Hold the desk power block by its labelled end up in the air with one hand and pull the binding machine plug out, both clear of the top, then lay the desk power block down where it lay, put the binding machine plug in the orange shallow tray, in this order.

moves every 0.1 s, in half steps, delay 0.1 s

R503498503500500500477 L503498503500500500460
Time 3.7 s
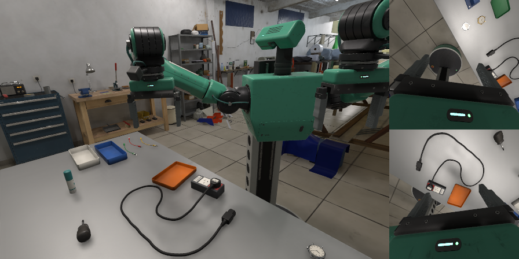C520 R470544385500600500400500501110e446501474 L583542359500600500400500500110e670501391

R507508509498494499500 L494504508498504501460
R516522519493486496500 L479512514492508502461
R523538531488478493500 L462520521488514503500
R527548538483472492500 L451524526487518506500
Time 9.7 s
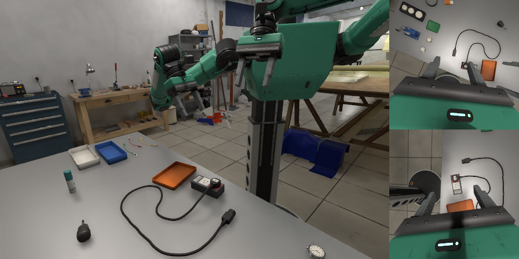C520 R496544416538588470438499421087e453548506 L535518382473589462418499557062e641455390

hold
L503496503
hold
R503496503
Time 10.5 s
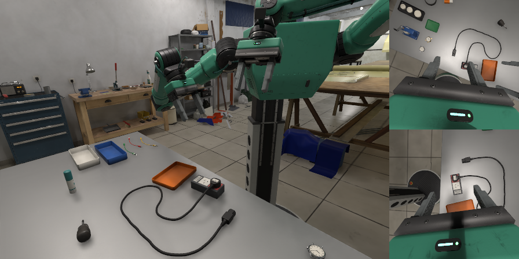C520 R496551416538588470439499421087e456551510 L534525382473589462418499557062e639458389

R501598504 L494590510497502503500
R502604506499500498500 L494596510497504503500
R504606505 L494598510
R504606505 L494598510498504501500
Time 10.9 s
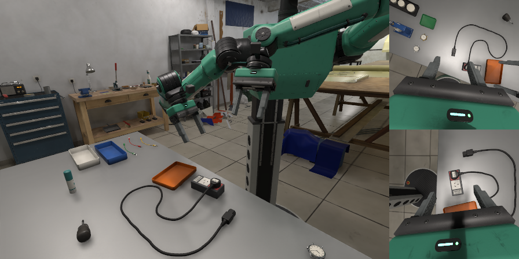C520 R496573417539587470439500421087e466558520 L533545384471588461419499559062e635468387

R504602505498498501500 L494594510
R501600504 L496592507498502501500
R501590504 L496582507498502501500
R501574504 L498566507499502502500
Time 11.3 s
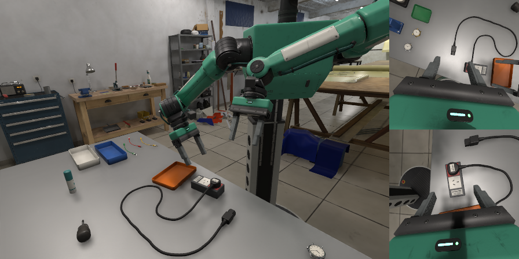C520 R496594417540587470440500420087e473562525 L531564385470587461420500560062e629478385

R503548503 L500542506
R503520503 L501518504
hold
hold
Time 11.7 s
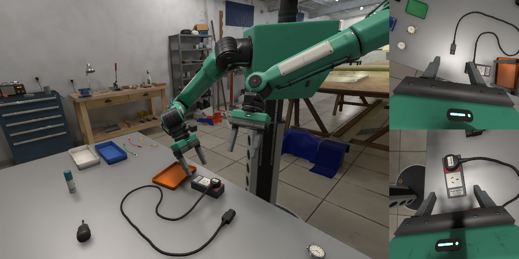C520 R496601417539587470439500420087e475563527 L531571385469587461421499561062e628482385

hold
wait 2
R502494501 L505494503
hold
R503496503
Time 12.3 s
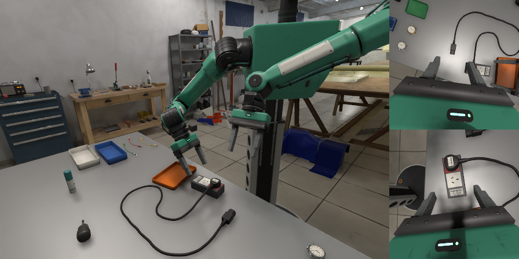C520 R496600417539587470439500420087e475563527 L531570385469587461421499561062e629482385

hold
hold
R501520498e509512495
R503544495499500498500
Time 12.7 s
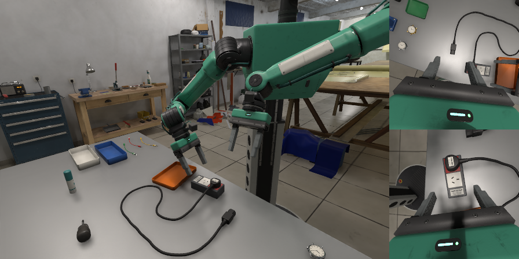C520 R496602417539587470439500420087e476563527 L531570386469587461421499561062e628482385

R506560492
R509562493
R510552493
R509538495
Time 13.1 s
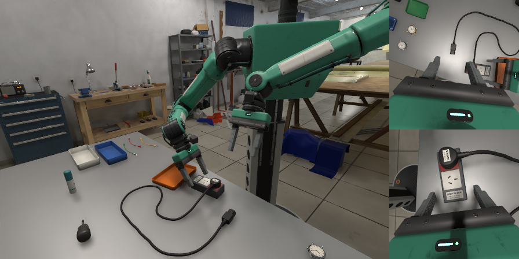C520 R498614415540586469439500420087e479567525 L531570385469587461421499561062e628482385

R506522498
R504510501
R502502501
hold
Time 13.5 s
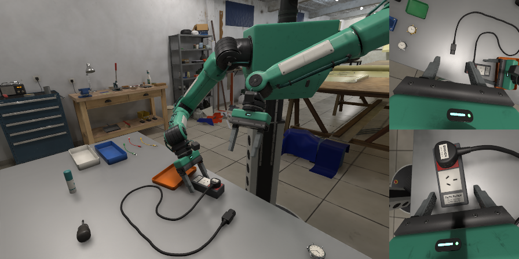C520 R498617414540586469439500420087e480568525 L531570386469587461421499561062e628482385

R502498501500500500460
R502498501500500500460
R502498501500500500460
R501498502500500500460
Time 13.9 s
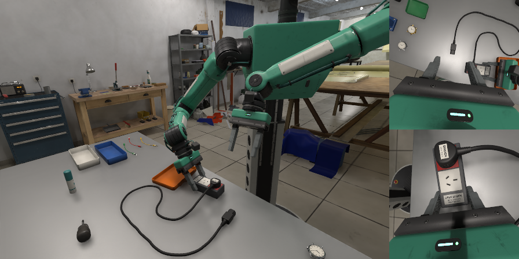C520 R498617414540586470439500420055e480568524 L531570386469587461421499561062e628482385

R501498502500500500490
R502498501500500500490
R502498501500500500490
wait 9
R502478501
R504458501e493496496
R511438489e487498485
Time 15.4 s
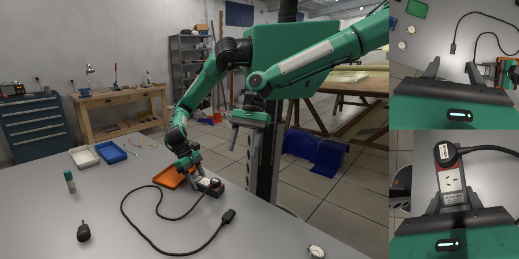C520 R498615414540586470439501420055e479568524 L531570385469587461421499561062e629482385

R522432475 L503498503
R537436452
R551450436
R555458429
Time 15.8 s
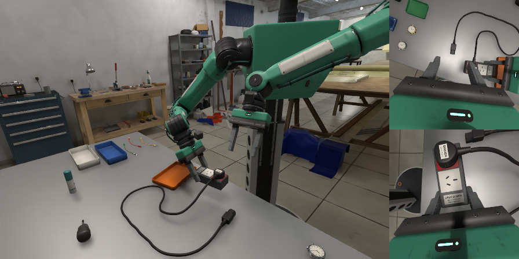C520 R504603407540587470439500421055e474570513 L531570386469587461421500561062e628482385

R554462433e494530410
R543466446
R533474462
R518484483
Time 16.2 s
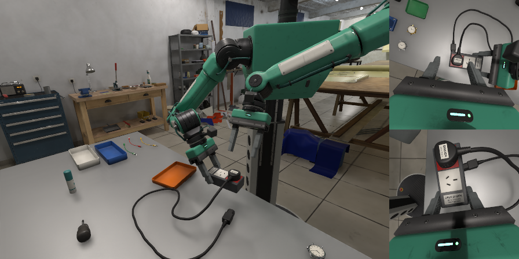C520 R513596394540587470439501421055e473574498 L531570385469587461421499561062e628482385

R509492495
hold
hold
L499520496
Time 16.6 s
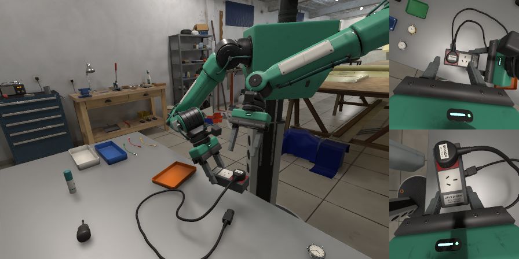C520 R515595393540587470439501421055e473575496 L531570386469587461421500561062e628482385

L497542488498500499500e495548495
L494558487e496574493
Re501502498 L492560488e493568498
L493552490e494562500
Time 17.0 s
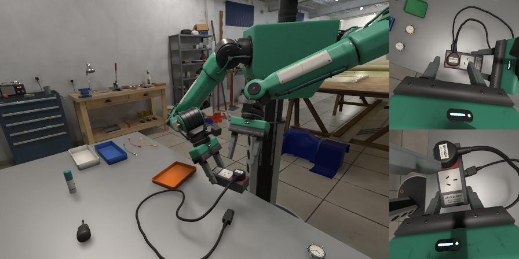C520 R515595392540586470439501421055e474574497 L530579383470587460421501561062e627493384

L496540495500500500500e502562499
L499520498e504542499
L502510499e501522502
Re501498498
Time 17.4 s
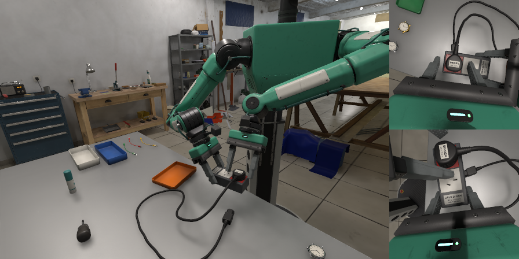C520 R515595393540586470439501421055e473575496 L529586382470587460421501561062e628501384

hold
hold
L500494500500500500460
L501498502500500500460
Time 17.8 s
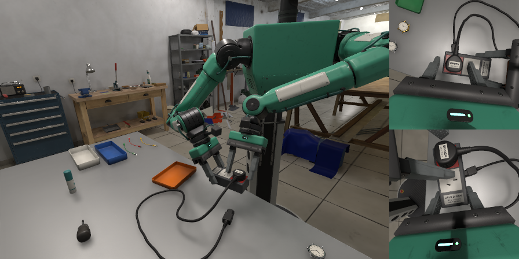C520 R515595393540587470439501421055e474575496 L529587381470587460421501561062e628502384

L503498503500500500460
L503498503500500500461
hold
hold
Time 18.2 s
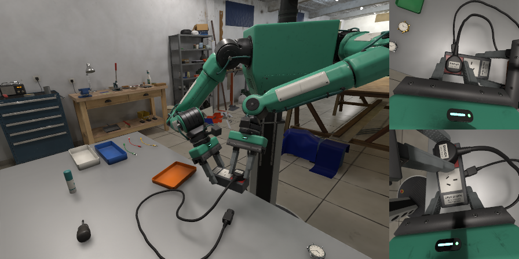C520 R515595393540586470439501420055e474575496 L528587381470587460421501561038e628502384

hold
hold
L503498503
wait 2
L503492503497500497500
L502484506495500495500
L502480506487500499500
L502482506486502502500
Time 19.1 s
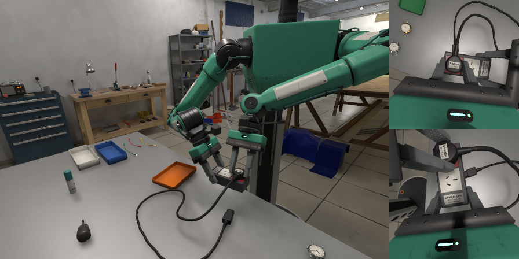C520 R515594393542585469440500420055e474575497 L528585382472586457420504560038e626501385

L501484504500500494500
L500488500515500486500
L501490502503500497500e504514499
L504490505486502510500e515530496
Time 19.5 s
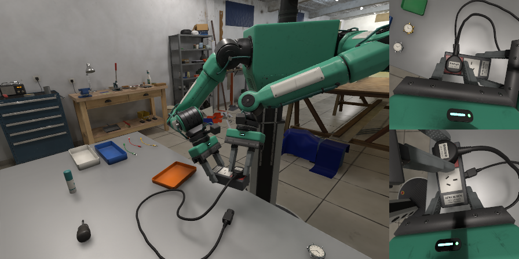C520 R515594392542585469440500420054e474575497 L528585381476588459421507561038e625501385

L504490505495500504500e508518498
L502488501512498490500e492498502
Re498502492 L501492504503500497500
L502490506486502510500
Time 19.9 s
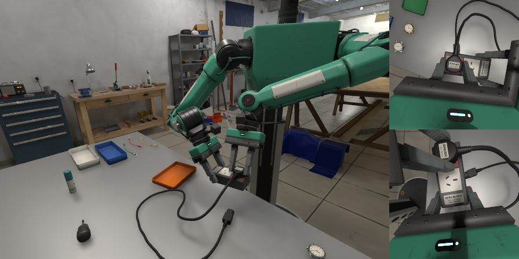C520 R515594392542585468439500420055e474576497 L528584381477588459421507560037e626503385

L503490503495500504500
L503492503512500492500
L501490504504500499500
L504492505486502510500
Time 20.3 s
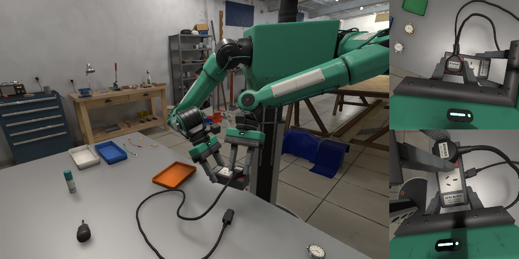C520 R515594392542585468439500420055e474575497 L528584381476588459421507561037e625502385

L504492505495500504500
L502490501512500492500
L501490504504500499500
L504492505486502510500
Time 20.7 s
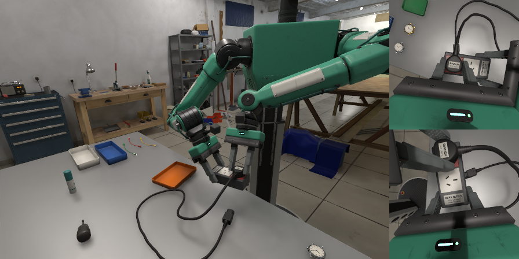C520 R515594392542585468439500420055e474575497 L528584381476588459421507561037e625501385

L504492505495500504500
L502490501512498490500
L501490504503500497500
L504492505486502510500
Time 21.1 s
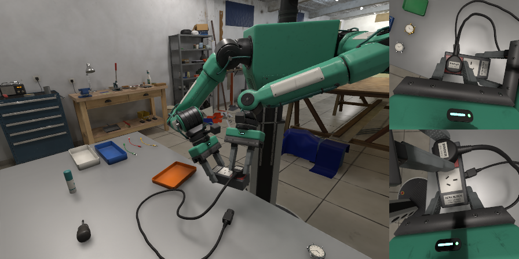C520 R515594392542585468439500420055e474575497 L528584381477588459421508560037e625500385

L504492505495500504500
L502492501510500493500
L501492504502500499500
L504492505486502510500
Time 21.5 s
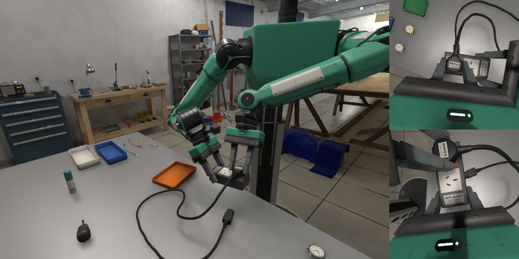C520 R515594392542585468439500420055e474575497 L528584381476588458421508560036e625500385

R501506504 L504490505495500504500
L502490501512500490500
L501492504503500497500
L502492506486502510500e510514497
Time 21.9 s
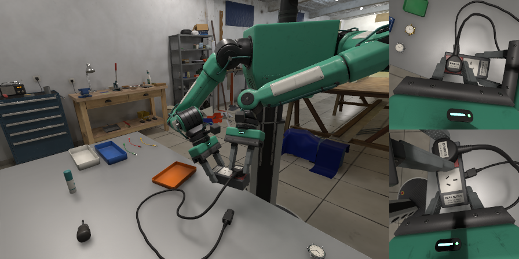C520 R515594392542585468439500420055e474575497 L528583381477588458421508561036e624499385

L504492505495500504500e512526497
L503490503512498490500e500520500
Re497504490 L503492503504500499500
L502490506486502510500
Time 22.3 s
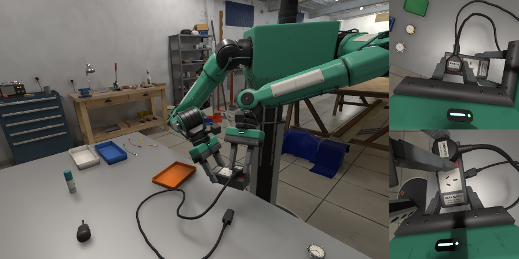C520 R515594392542585468440500420055e474576497 L528583382477588458421508560036e626503385

L504490505495500504500
L503494503512500490500
L501492502509500493500
L503492503495500504500
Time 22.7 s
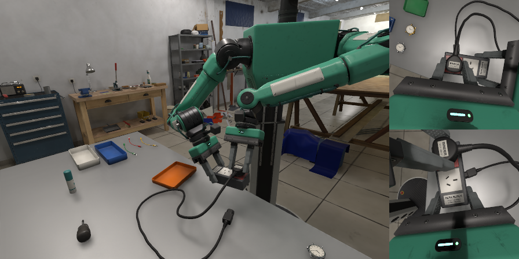C520 R515594392542585468439500420055e474575497 L528583382478589459421508561036e625502385

hold
L504492505497500503500
hold
hold
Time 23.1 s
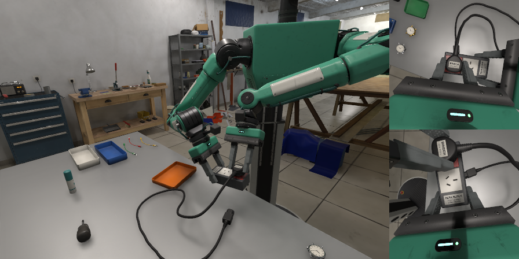C520 R515594392542585469440500420055e474575497 L528582382476587456421509560036e625502385

L504490505493500504500
L504486507490502507500
L503486503501500498500
L500490500515498487500
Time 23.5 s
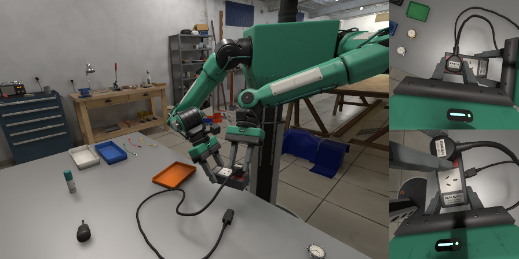C520 R515594393542585469440500420055e474575497 L528582382474584453421509561036e626501385

L501492502503500497500
L504494505486502510500
L505498505495500504500
L502496499514498490500
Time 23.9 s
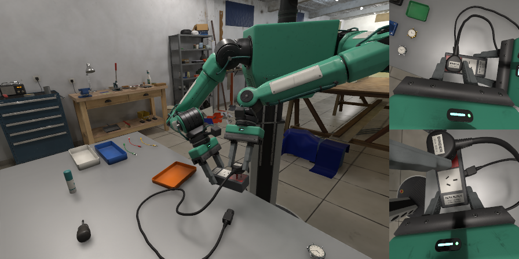C520 R515595393540586470439500420055e474575496 L528581382475585454421510561036e625500385

L499496498510498493500
L501496502497500503500
L504492505491502507500
L505486505495500504500
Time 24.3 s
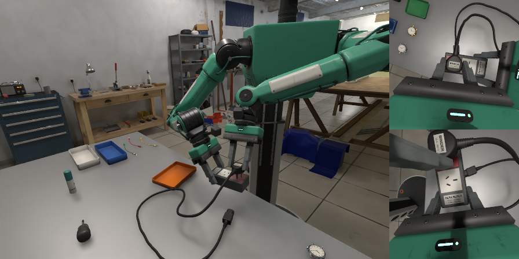C520 R515595393540586470439501420055e474575496 L528580382477587456421510561036e625499385

L503480503
L501478502
L499476502
L501478504
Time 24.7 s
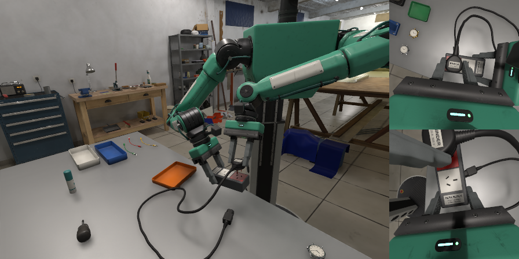C520 R515595393540586470439501420055e474575496 L528576382477587456421510560036e625497385

hold
hold
hold
L502496501
R499498504 L503498503500502500500
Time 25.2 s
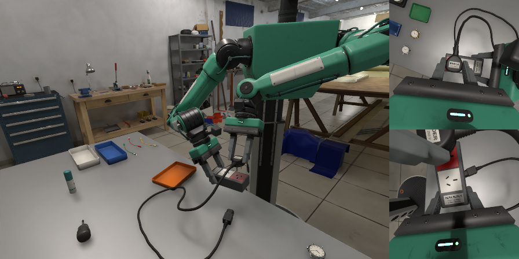C520 R515595393540586470439501420055e474575496 L528575382477586456421510560036e625496385

R489506520501500502500 L502508508501508502500
R475514538 L504522513503516503500
R462524558501500502500 L506534521504524507500
R451532572503500503500 L507546527506530507500
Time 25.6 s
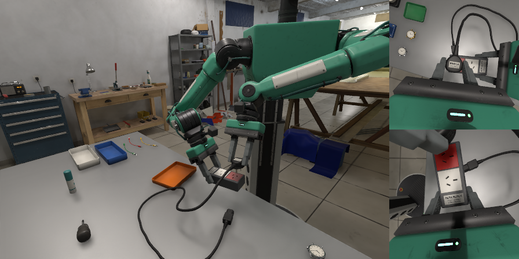C520 R510599399539587470439500420055e473572505 L528579384470587460428507569036e628498384

R447538577504500505500e507472585 L506558529506534507500
R448544573 L506568528506532507500
R461554552 L505578519504524507500
R478562531501500502500 L506584513504514505500
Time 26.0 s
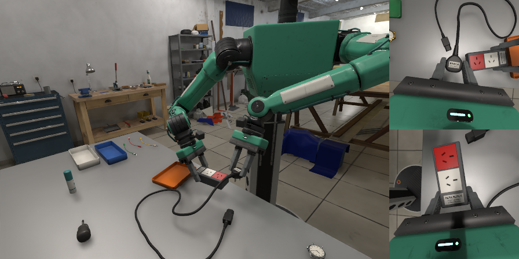C520 R499608413538588472440500420055e475567522 L529593389459587471444501583036e633507383

R494554514 L504582507502508501500
R500538506 L501574504
R502518501 L501556502e495548512
R502506501 L503540503e507552510
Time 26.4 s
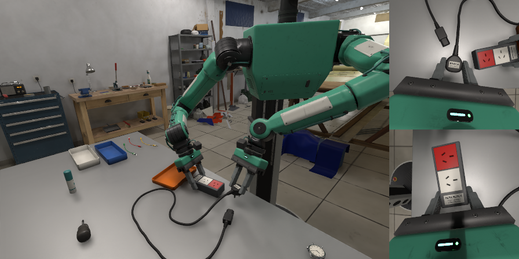C520 R498617415537589472440500420055e478567523 L529609390458587474447500585036e632518385

R502500501 L504520501e510542507
R502500501501500502524 L504508501e510532506
hold
L501498502
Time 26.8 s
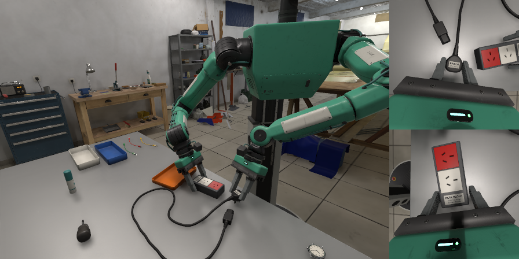C520 R498618414536589472440500420079e478567523 L529612390458587473446500584036e634525386

hold
hold
hold
R498472507 L503500503
R492444508e487486504 L501502504500500500524
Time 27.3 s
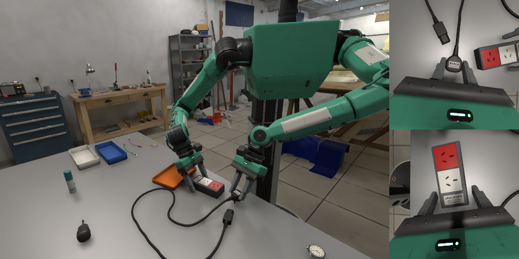C520 R498616415536589472439500420079e477567523 L529613390458587473446500584036e634525386

R492420508500494500500e474480497
R501412504501486504500
R514428492501476510500 L502498501
R530454481499468513487
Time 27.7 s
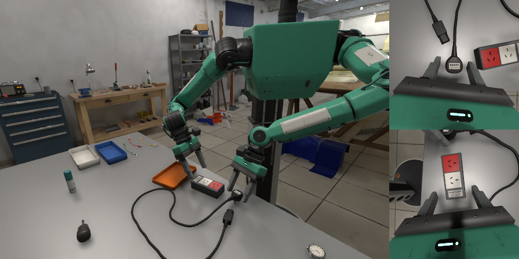C520 R498600415536590476447498415079e470562520 L529613390458587473446500584060e634525386

R537474475500464515500
R539482475500462516500 L503494503
R539486477500462516500 L508478506
R541486474500462515500 L512456507
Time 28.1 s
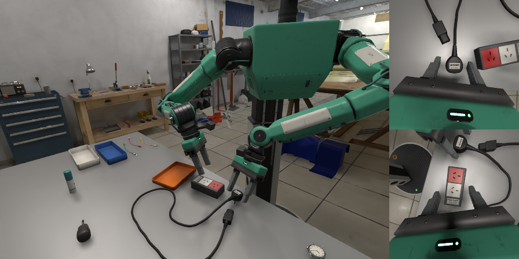C520 R505596409530594485472494404066e460558505 L529612390458587473446500584060e634524386

R541488474500462515500e476496413 L519432509
R539488475500464515500e484500413 L528418513
R539492475500464515500e492504413 L544416511
R541494474500462516500e503512412 L564424507
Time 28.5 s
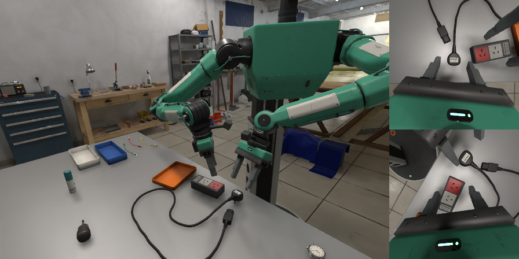C520 R513594404523597492499493400066e456558487 L535596392458587473446500584060e641514382

R540498472500462516500 L580442503
R540500472500464515500 L593456497
R538504473500464515500 L598466496
R538506473500464515500 L598468496
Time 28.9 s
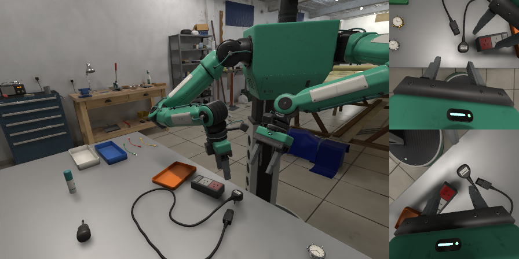C520 R521595398512599498526495404066e459562470 L553586392458587473446500584060e658505379

R539506475500464515500e521508426 L596470496
R535508476500466515500e512494424 L595470497
R530508479499470513500e504484432 L584474497
R522504483500478508500e502482448 L566478498
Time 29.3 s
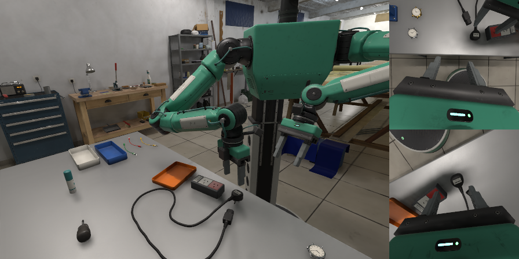C520 R528597392502600500549499413066e462561456 L572580391458587473446500584060e677499380

R512500492e500488471 L537486500
hold
R501500504500500500500
hold
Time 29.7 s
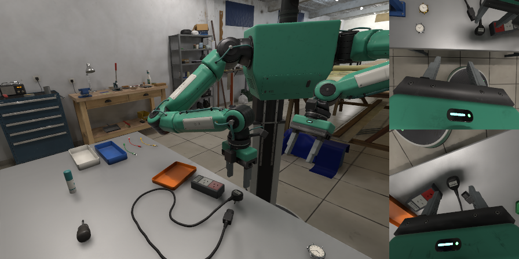C520 R529597391501600501553500415066e461560452 L576579390458587473446500584060e682497381

hold
hold
L504500501
R501498502
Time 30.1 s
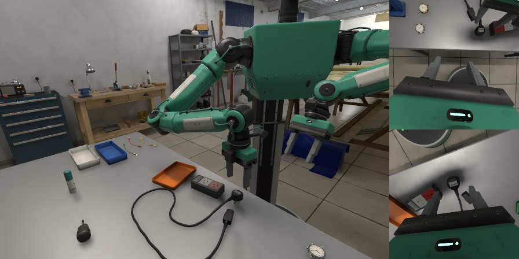C520 R529598391501600501553500415066e462560452 L576579390458587473446500584060e682497381

hold
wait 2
R504512505495492505500
R506528507491484511500
R506548507489482511500
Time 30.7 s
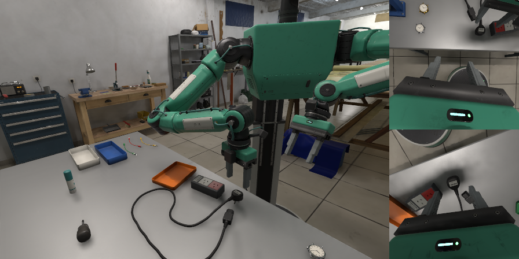C520 R529600391498600499556500417066e462560453 L576579390458587473446500584060e682497381

R504562505491484511500
R499562504493490506500
R499548502
R500528500500498500500
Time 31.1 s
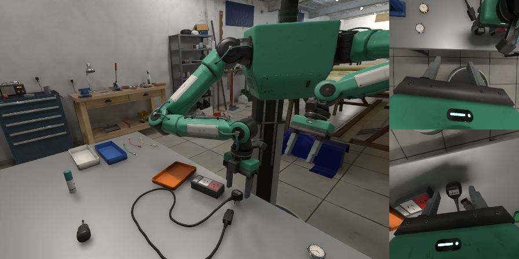C520 R529612392493599493564499423066e462562455 L576579390458587473446500584060e682497381

R502512499
R502502501
hold
R501498504498500501460
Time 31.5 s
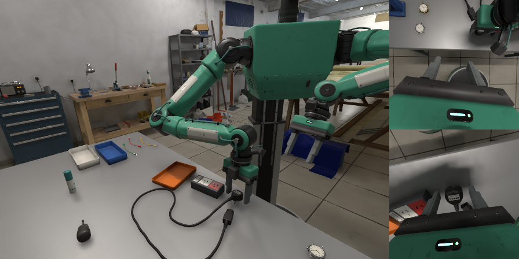C520 R529615391493599493564499423066e463562455 L576579390458587473446500584060e682497381

R501498502498500501460
R501498502500500500460
R502498501500500500460
hold
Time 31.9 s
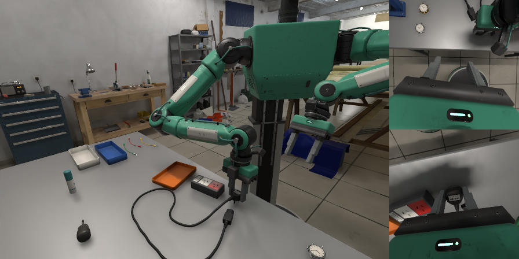C520 R529615392493599493564499423039e462562456 L576579390458587473446500584060e682497381

hold
hold
R502474501
R501448502
R499424502
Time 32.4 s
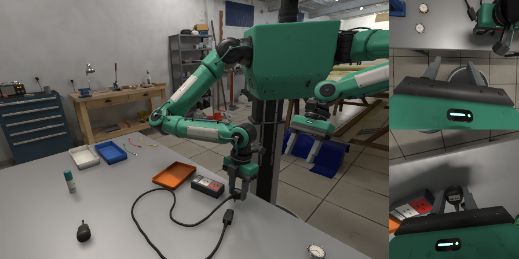C520 R529610392493599492564499423038e462561455 L576579390458587473446500584060e682497381

R492414508
R468426528502496499500
R444448547504494499500e444442545
R426472562503492497500
